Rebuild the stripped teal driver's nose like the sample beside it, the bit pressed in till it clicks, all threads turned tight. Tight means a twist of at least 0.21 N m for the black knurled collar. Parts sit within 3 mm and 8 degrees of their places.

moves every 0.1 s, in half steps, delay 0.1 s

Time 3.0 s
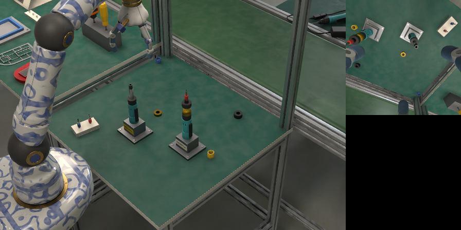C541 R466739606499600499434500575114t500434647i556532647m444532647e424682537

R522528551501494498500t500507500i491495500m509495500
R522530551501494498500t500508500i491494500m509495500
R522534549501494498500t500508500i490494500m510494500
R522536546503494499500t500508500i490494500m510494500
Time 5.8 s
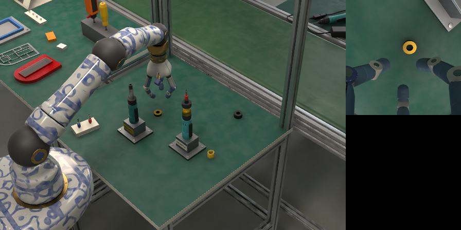C541 R480814639500600500416500554044t500470647i526515646m474515647e449722569

hold
hold
hold
R490528493
R482558487
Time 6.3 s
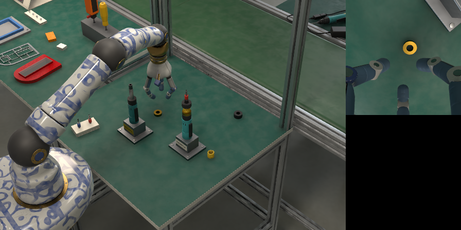C541 R480815639500600500416500554044t500470647i526515646m474515647e449722570

R482574487
R486576488
R492564494
R496546498
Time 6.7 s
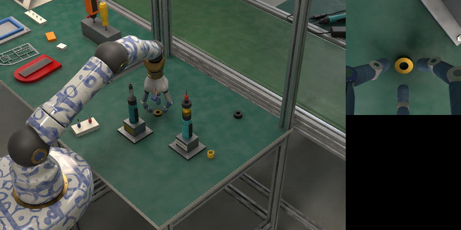C541 R477831636500600500416500554044t500470647i526515646m474515647e450726571

R498524499
hold
hold
R500502500t500505500i496498500m504498500
hold
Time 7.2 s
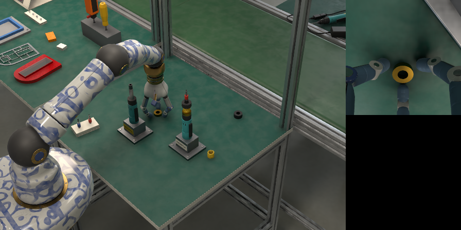C541 R476834636500600500416500554044t500470647i526514646m474515646e451729572

Rt500505500m504498500
Rt500505500i496498500m504498500
Rt500505500m504498500
Rt500505500i496498500m504498500
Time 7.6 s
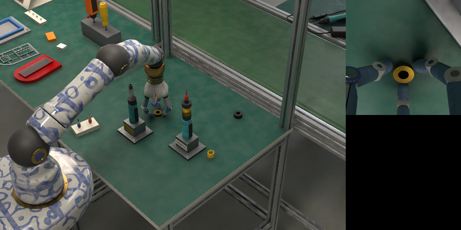C541 R477834636500600500416500554035t500474647i522512646m478513647e451729572

Rt500506500i496498500m504498500
Rt500506500m504498500
Rt500502500i499500500m501499500
R499498502t500505497i494497497m506496497
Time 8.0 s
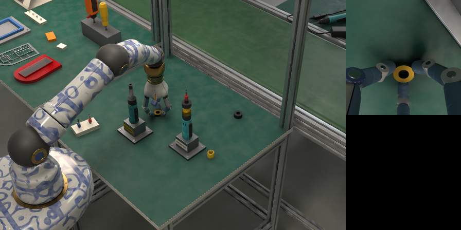C541 R477834636500600500416500554028t500479647i519511647m481511647e451729572

R497476501t500509495i489493494m512493494
R498448499t500511494i486491492m515492492
R499418497500502500500i487492494
R497400496500504500500t500510496
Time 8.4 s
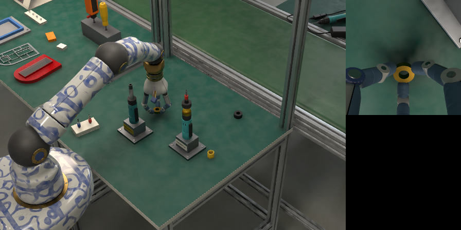C541 R476831636500600500416500554025t500480646i518511646m481510646e450726571

R495392493
R492392489500502500500
R487396485500504500500
R485396481e482448464
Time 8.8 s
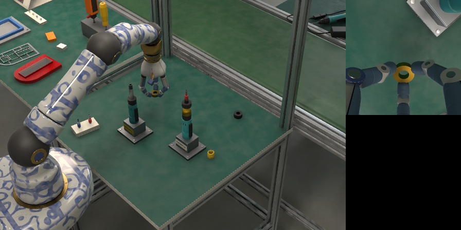C541 R476810635500600500417500555025t500480646i518511646m482510646e446713565

R478398476499504502500
R475402470
R465406463499502502500
R460412455499502502500
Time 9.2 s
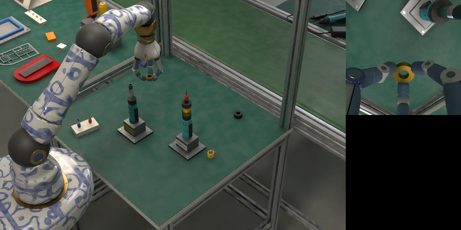C541 R471785630501600501418500558025t500480646i518511646m482510646e441701557

R456418449
R453426446497502501500
R454442448
R460464455
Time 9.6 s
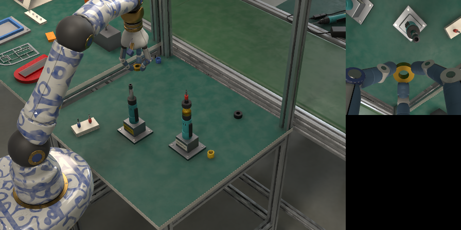C541 R462768619501600501419500559025t500480646i518511646m482510646e431688545

R476498472
R490524488
R499524497
R500510500
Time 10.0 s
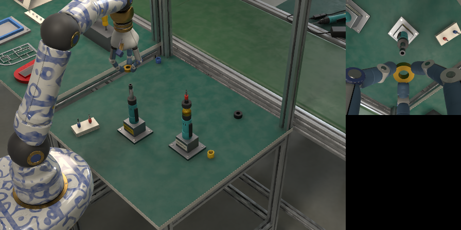C541 R456766613500600500419500559025t500480646i518511646m482510646e426684540

hold
hold
R502514496
R503530495
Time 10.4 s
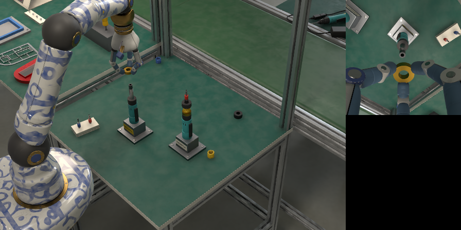C541 R456767613500600500419500559025t500480646i518511646m482510646e426684540

R503538495
R502536496
R502532496
R501530498
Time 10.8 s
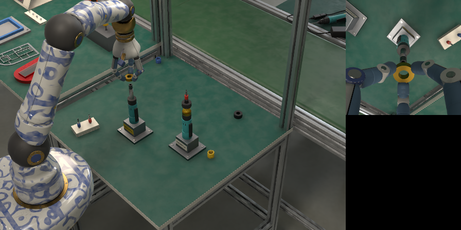C541 R457774612500600500419500559025t500480646i518511646m482510646e428685541

R500524500
R500516500
R500518500
R500524500
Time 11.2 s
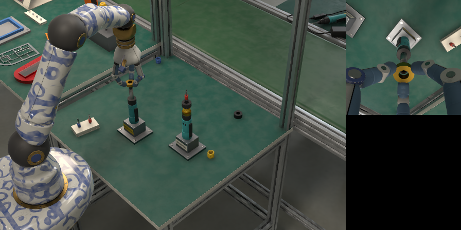C541 R457780612500600500419500559025t500480646i518511646m482510646e429686542

R500534500
R500542500
R500546500
R500544500i487491493m514494494
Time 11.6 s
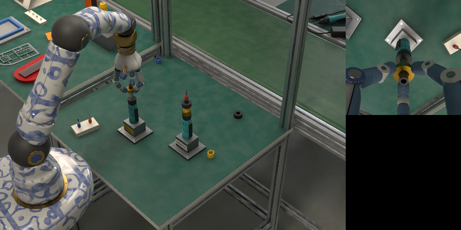C541 R457786612500600500419500559025t500480646i518511646m482510646e431688544

R500532500
R500520500
hold
R500502500
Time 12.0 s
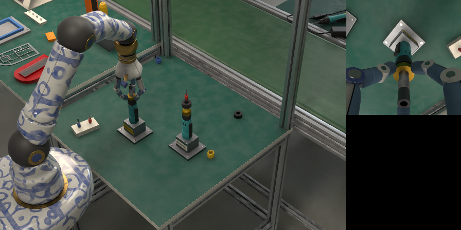C541 R457794612500600500419500559025t500480646i518510646m482511646e433690546

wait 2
Rt500505498i493496497m507496497
Rt500501500i499500500m501500500
Rt500499500i501500500m499501500
Rt500498500i501501500m499501500
Rt500498500i502501500m498501500
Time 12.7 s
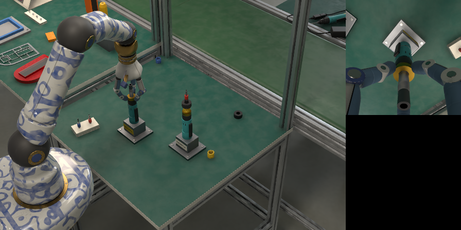C541 R457795612500600500419500559027t500479647i519511646m481512647e433690546

Rt500497500i502501500m498501500
Rt500494500i505503500m495503500
Rt500494500
hold
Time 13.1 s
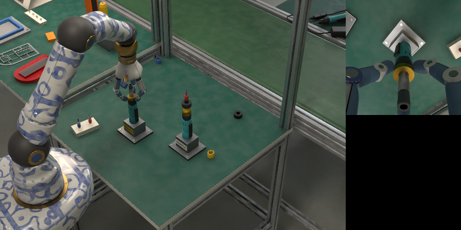C541 R457795612500600500419500559034t500475647i521512646m479513647e433690546

hold
R500480500m499500500
R500452500
R502422496
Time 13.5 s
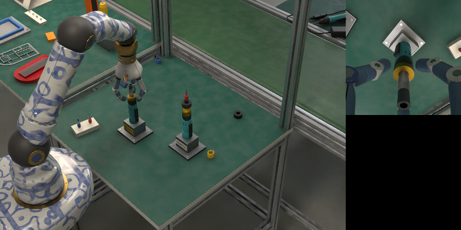C541 R457793612500600500419500559041t500471647i525514646m475515647e433689546

R504402496500502500500
R524402487
R548412475500502500500
R574432463
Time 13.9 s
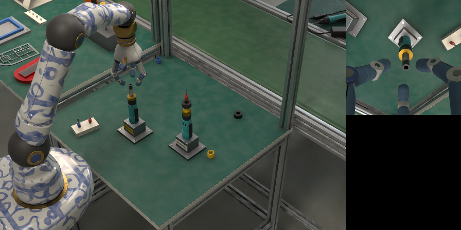C541 R459774611500600500420500560042t500471647i525514646m475515647e428685540

R587448456499502502500
R595464453
R597474452498502499500
R598482451
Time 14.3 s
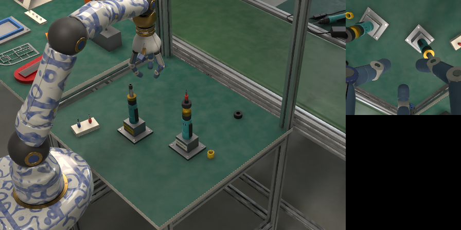C541 R476762602499600500421499561042t500471647i525514646m475515647e431685536

R600488451501502498500
R600496452
R598506451498502499500
R595522453498504499500
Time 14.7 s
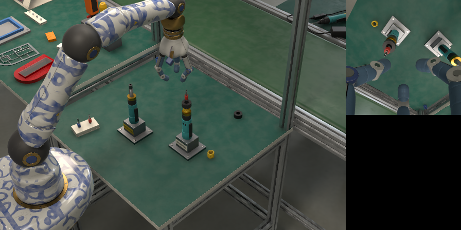C541 R497760592500600501421499562042t500471647i525514646m475515647e440690534

R591540456
R580562461
R563580469501502498500
R545594478
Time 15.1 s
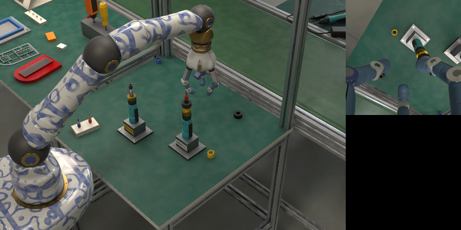C541 R515766583499600500422499563042t500471647i525514646m475515647e452699534

R529602486
R517608493499502497500
R508610497
R500608500
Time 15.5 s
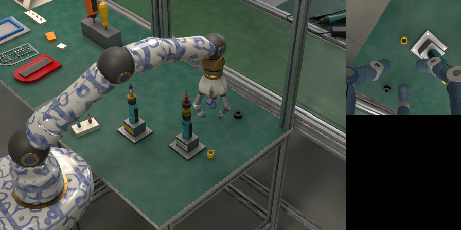C541 R524787579499600500423499564042t500471647i525514646m475515647e459707534

R500608500
R500590500
R499568502
R497538501
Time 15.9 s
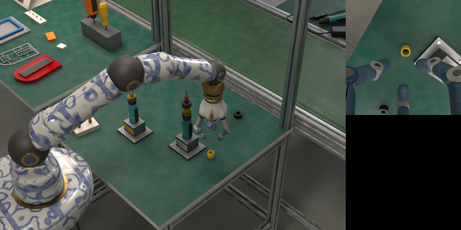C541 R524810579500600500424500564042t500471647i525514646m475515647e464715536

R498514499
hold
hold
hold
